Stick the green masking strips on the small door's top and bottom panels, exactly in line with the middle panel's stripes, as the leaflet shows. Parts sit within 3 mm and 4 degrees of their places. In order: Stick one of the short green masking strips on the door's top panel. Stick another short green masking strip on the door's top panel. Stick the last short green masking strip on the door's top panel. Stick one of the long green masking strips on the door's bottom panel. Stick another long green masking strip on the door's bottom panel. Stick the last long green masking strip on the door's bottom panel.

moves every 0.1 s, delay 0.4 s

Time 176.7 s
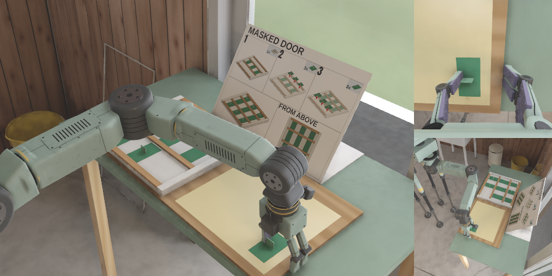C535 R543707443508599512565505424081e464646487

R502499497504500503460
R500498500503500503462
R499498501503501503500
R499499502
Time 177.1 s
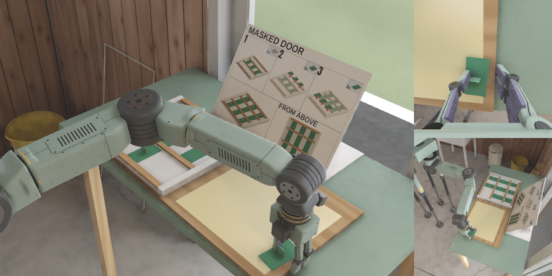C535 R547705439501598520564515425047e470644478

hold
hold
R501501500
hold
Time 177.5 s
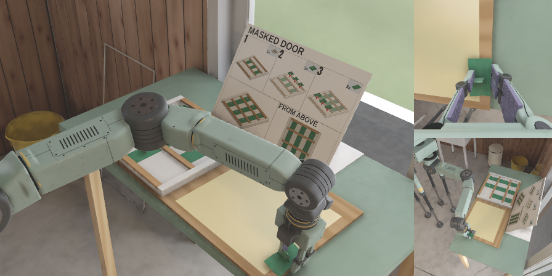C535 R547705438498597523564518425034e473643473

hold
hold
hold
hold
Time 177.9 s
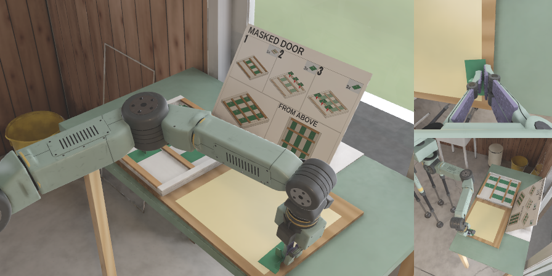C535 R547704439497597525563521426002e473643473

R500503500
R500502500
R500501500
hold
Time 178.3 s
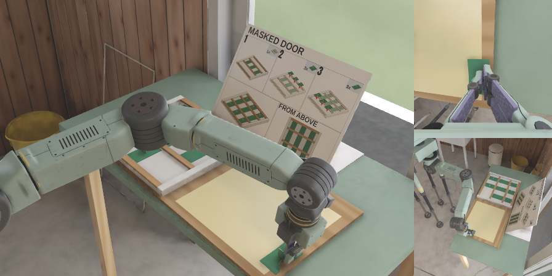C535 R547703438497597525563521425001e473643473

R501500499
R502499497
R504499496
R505499494
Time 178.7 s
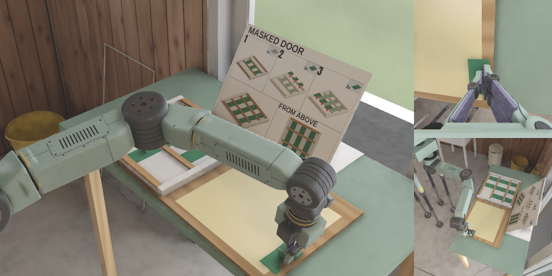C535 R547703439497597525563521425001e473643473

R500500500500500500500
R499499501499500499500
R499499501
hold
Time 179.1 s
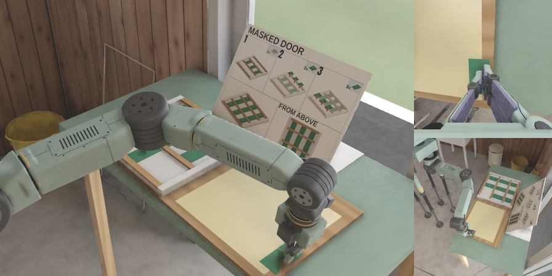C535 R547703438496597525563522425001e474643472

hold
hold
R501500499500500499540
R501499499500500499540
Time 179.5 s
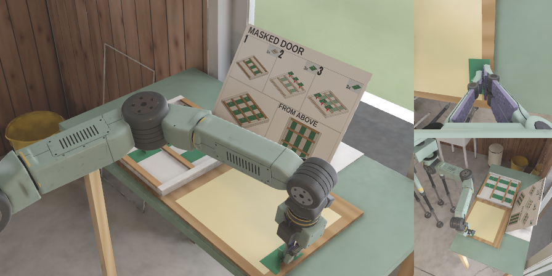C535 R547703439497597525563521425001e473643473

R501499500500500500540
R500499500500500500540
R501498500499500499540
hold
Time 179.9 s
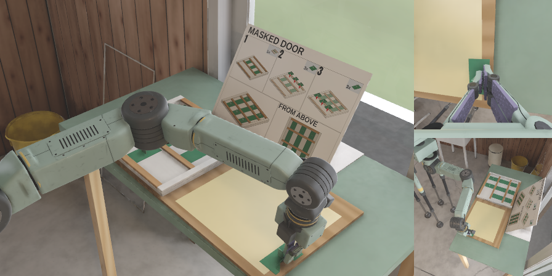C535 R547703439497597525563521425001e473643473

R500500501500500500500
hold
hold
R500500500
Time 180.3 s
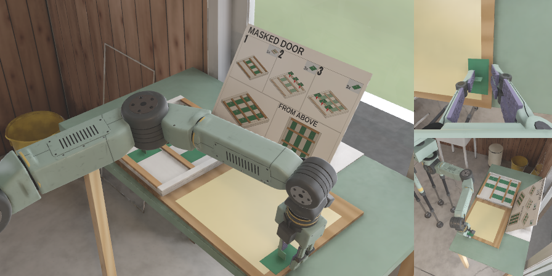C535 R547703438497597524563520425038e473642473

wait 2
R498500499501500494500
R496500499502501487500
R495501499502502483500
R495502499502502483500
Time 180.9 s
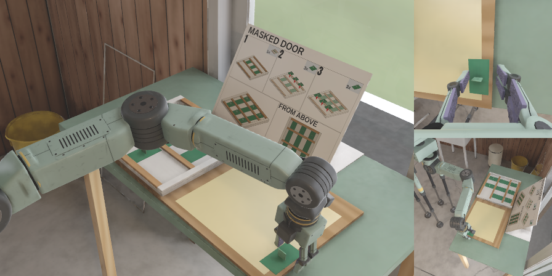C535 R547703438497597524563520425055e473642473

R495504499502501484500
R495504499502501485500
R497503499501501490500
R499503499500501496478
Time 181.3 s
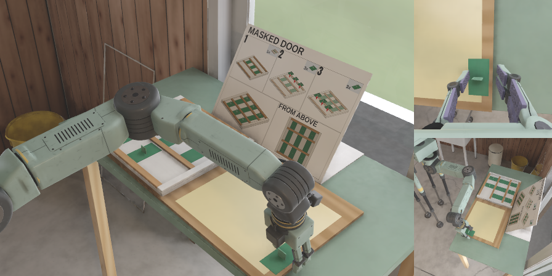C535 R546703438512596526565513425055e469641479

R501502499
R502501498
R503500497
R504500496
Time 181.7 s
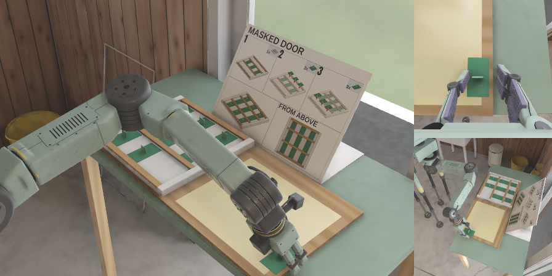C535 R544704438531591529565502424055e463640486

hold
hold
hold
hold
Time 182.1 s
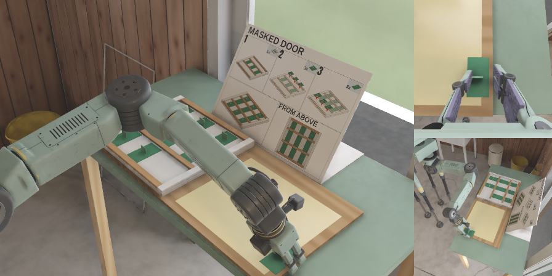C535 R544705438531591529565502424043e464640485

hold
hold
hold
R504500495
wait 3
R507499491505501504500
R511497487510501508500
R515496481509501507500
R514495481507502505507
R511497484
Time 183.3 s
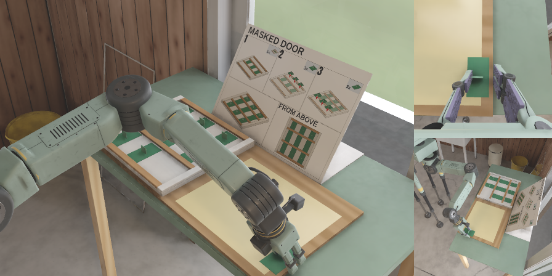C535 R544705438531591529565502424043e464640485

R506500492
hold
R501500499500500500500
R501500499
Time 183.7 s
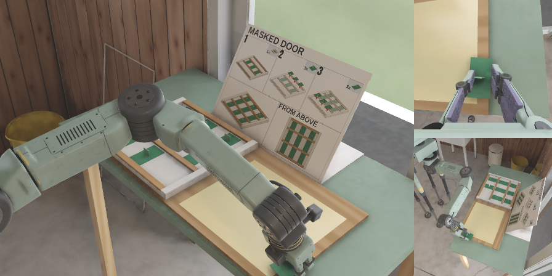C535 R549704433524590537565513425034e472639473

hold
hold
hold
hold
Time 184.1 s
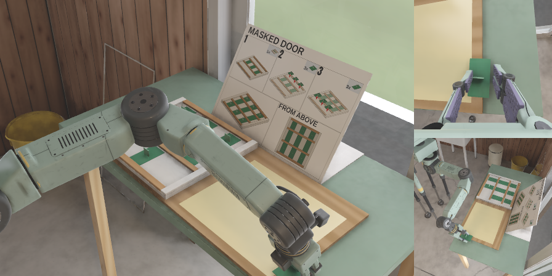C535 R551704430523589538564516425042e474639471

hold
R501500499
R502500497
R504500495
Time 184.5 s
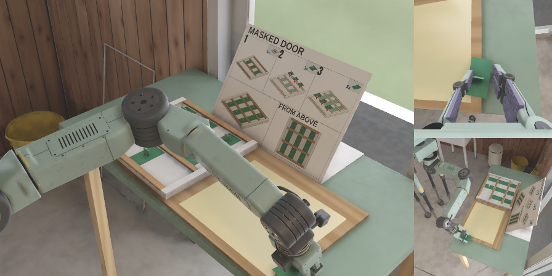C535 R551704429523590538564516425041e474639470

R504500495
R504500496
R503500496
R502500497
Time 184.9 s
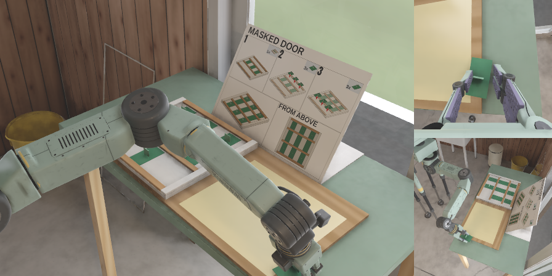C535 R551704429523590538564516425042e474639470

hold
hold
hold
hold
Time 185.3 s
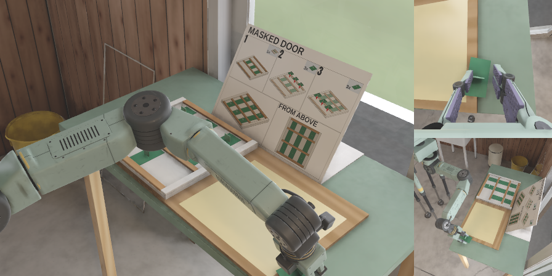C535 R553704427523590538564516425041e475639468

hold
R501499501503504504500
R501499503505508507500
R500498504506510509500
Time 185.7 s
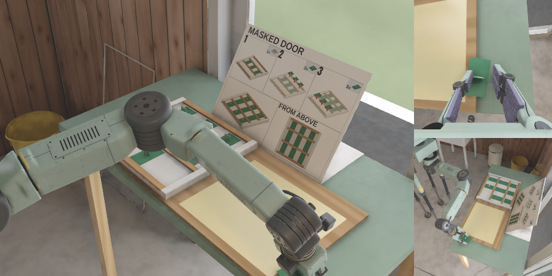C535 R553704427523590538564516425041e475639468

R498498505506510508492
R499499503504506505500
R499502502
hold
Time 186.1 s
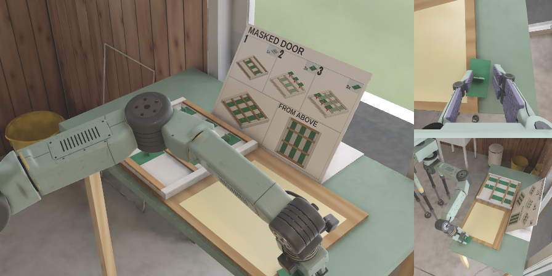C535 R553704427521589540561520423041e476639466

hold
hold
R500500500500500500467
hold
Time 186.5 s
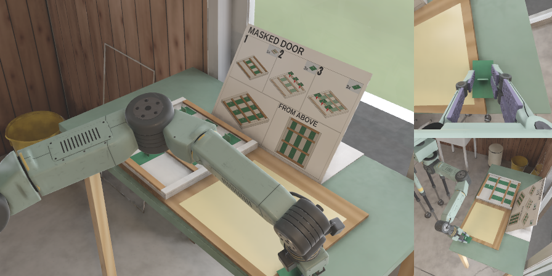C535 R553703429518588543550530419033e477639464

hold
hold
hold
hold
hold
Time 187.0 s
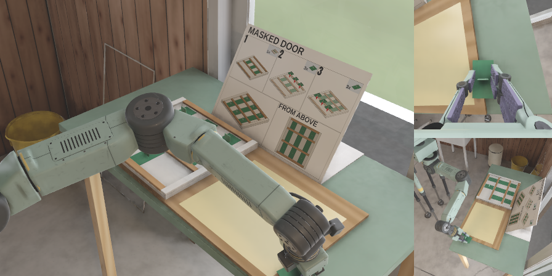C535 R553704429518588543550530419032e477639464

hold
hold
hold
R500496500
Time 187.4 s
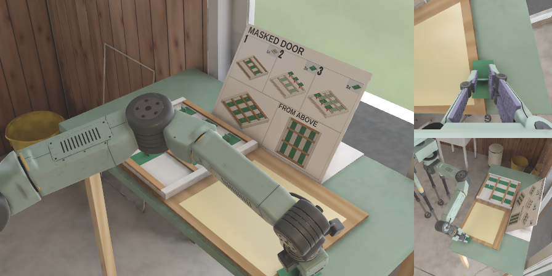C535 R553704429518588543550530419021e477639464

R500492500499500500500
R500488500493500496500
R500487501488500492500
R500488500485500491500
R501491499487500492500
R501496499492499495500
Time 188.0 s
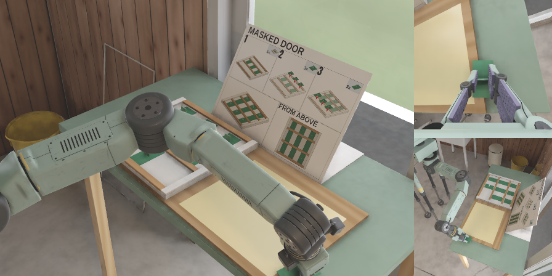C535 R553702429518589543550529418021e477638464

hold
R500500499
hold
hold
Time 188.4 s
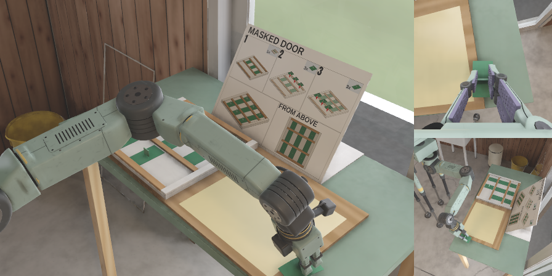C535 R553698429528592527552509415021e471637475

hold
R496491505
R491482511500499500500
R481478522499498499500
R472480531499498499500
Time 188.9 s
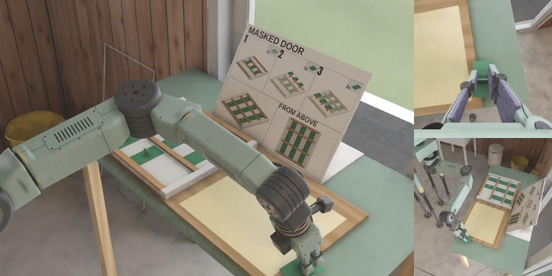C535 R553697428529592525553506415021e470637476

R466484538500498500500
R464487540500497500500
R464491540
R465493540499498500500
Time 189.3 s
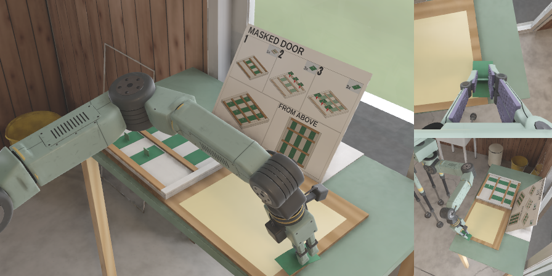C535 R549691433530592525554505416021e466634481

R464495541500498500500e457501530
R463497541500497500500
R463499541
R464499541500498500500
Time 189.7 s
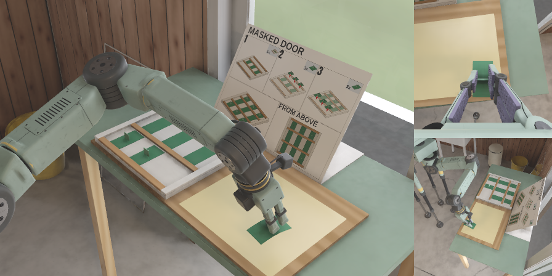C535 R537686446531592525557503418021e450630495

R464500541499497500500
R463501541
R464502540500498500500
R464503540500498500500
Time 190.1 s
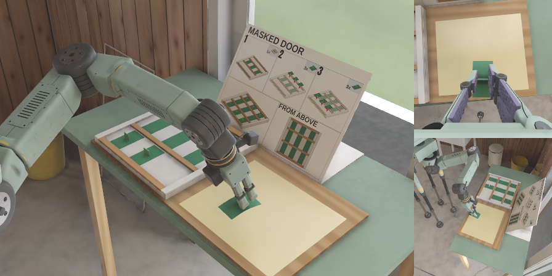C535 R520684465531592525559502419021e431630507

R464505541500497500500
R464507540
R465508539500498500500
R465510539500498500500
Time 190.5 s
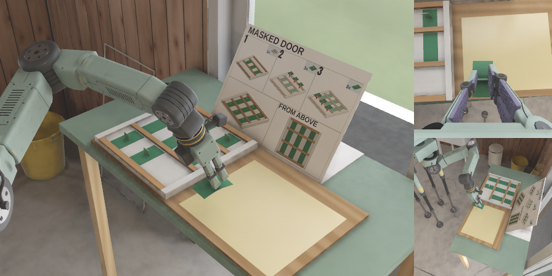C535 R507684479531592525561501421021e410633514

R471512533500498500500
R477514526
R485513517
R491512510500500500500
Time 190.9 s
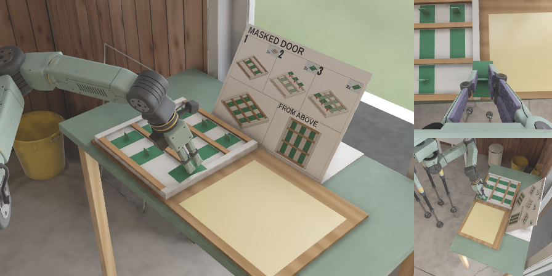C535 R492686496531592526563501423021e388637516

R497508504
R499504501
hold
hold
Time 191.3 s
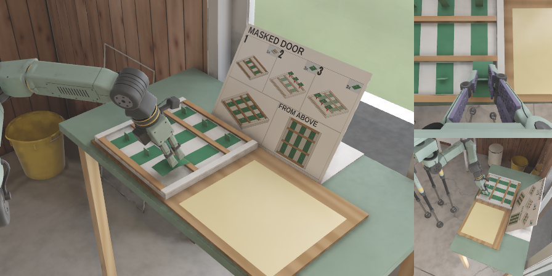C535 R480692509530592526565500424021e374643514

hold
hold
hold
R499509500
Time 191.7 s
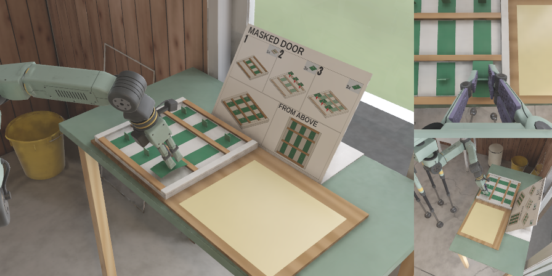C535 R479694510531591526565500424021e373644514

R498517500500499500500
R499515500e500510501
R500508500500500500510e500507501
R500503500500500500500e499505501
R500503500e501501500
R500504500e501501500
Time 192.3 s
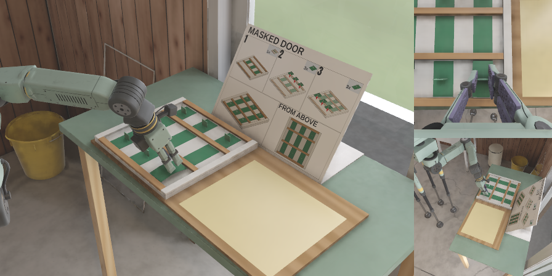C535 R479697510530592526565500424021e372646514

R500503501
R500503501500500500491
R500504501
hold
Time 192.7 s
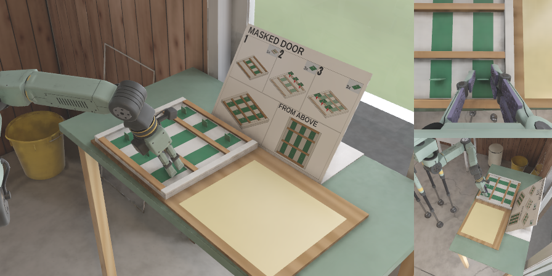C535 R479700510530591527566500424031e372648514

R499504502500500501490
hold
hold
hold
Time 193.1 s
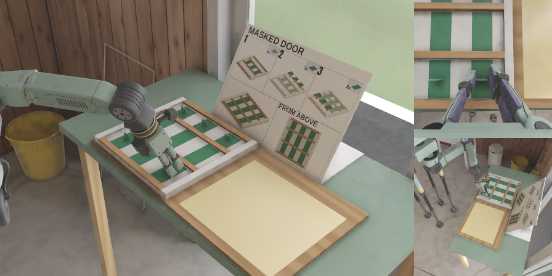C535 R479700510531591526565499424027e372648514

R500504500501500500493
R500504500501500500504
hold
R500504500500500501500
hold
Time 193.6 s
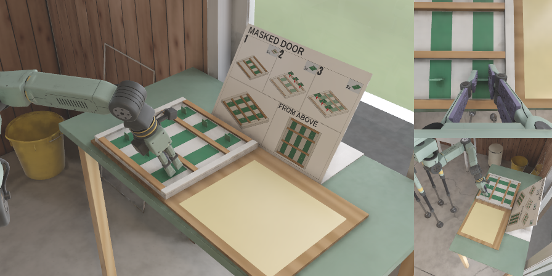C535 R479700510531592526565499424021e372648514

hold
hold
R500500500
R500498500
R500497500
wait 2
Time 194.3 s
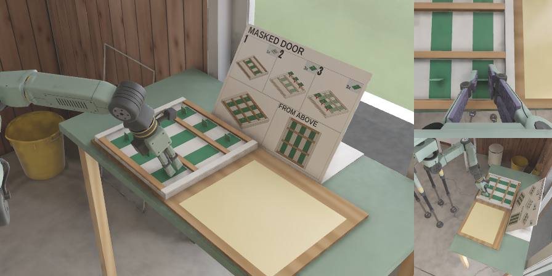C535 R479700510531591526565500424021e372648514

R500500500500500500500
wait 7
R500500500500500500512
hold
hold
hold
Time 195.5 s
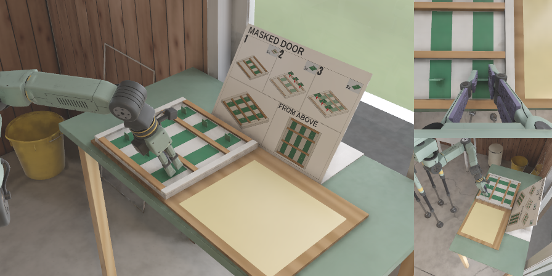C535 R479700510530592526566500424021e372648514

hold
hold
R500498500
R499490500
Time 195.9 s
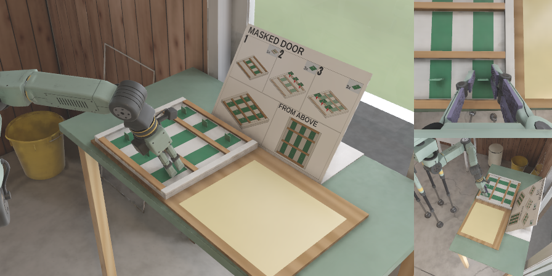C535 R479700510530592526566500424033e372648514

R498480499501500500540
R496469497501500500540
R493462494500500500540
R489458490500500500540
R485461487500500500540
R484467486500500500540
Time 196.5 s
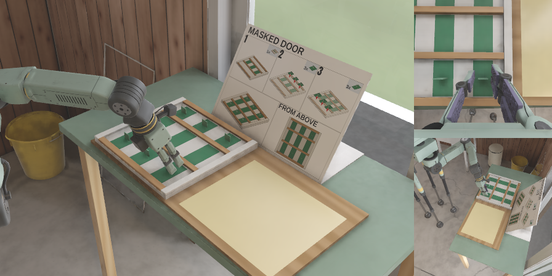C535 R479697510530592526566500424034e372646514

R486475488500500501540
R490484491500500501540
R493490494499500501536
R496496497499500500500
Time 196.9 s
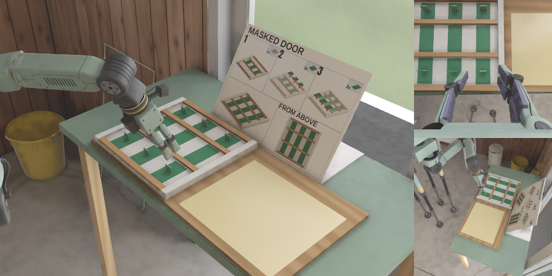C535 R475682507531591527566500424062e369638512

R499499499
hold
hold
hold
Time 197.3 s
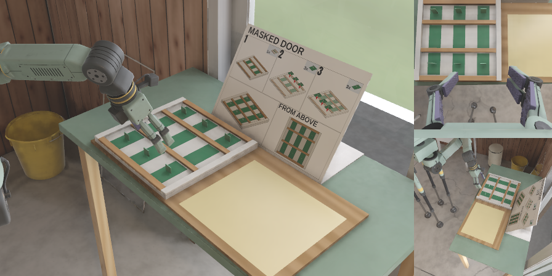C535 R470672502530591527566500424101e366634510

hold
hold
hold
hold
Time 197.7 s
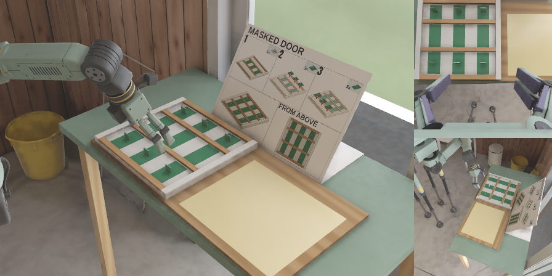C535 R470672502530592526566500424120e366634510

hold
hold
hold
hold
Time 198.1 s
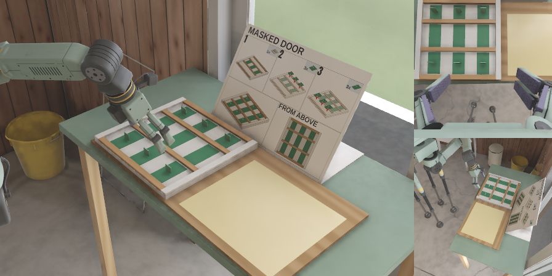C535 R470672502530592526566500424120e366634510

hold
hold
hold
hold
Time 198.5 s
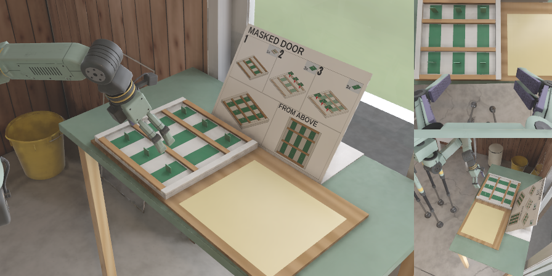C535 R470672502530592526566500424120e366634510

done
